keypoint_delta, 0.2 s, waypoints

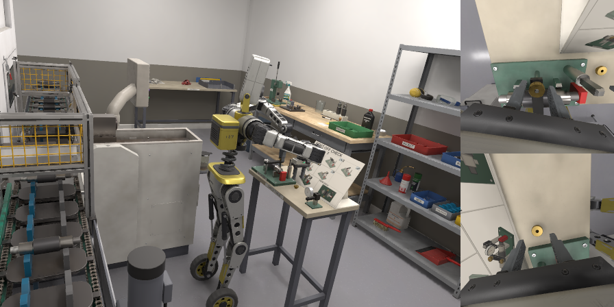R 516 785 1959, -1 100 -1, -89 -1 -45, 50. L 430 738 2139, 0 100 1, 19 1 -98, 42. Base. Camera 862, 4 33 94, 99 -12 0

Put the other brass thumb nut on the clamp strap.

R499499500501501500501501499 L501499500542500532455500467 B500500500
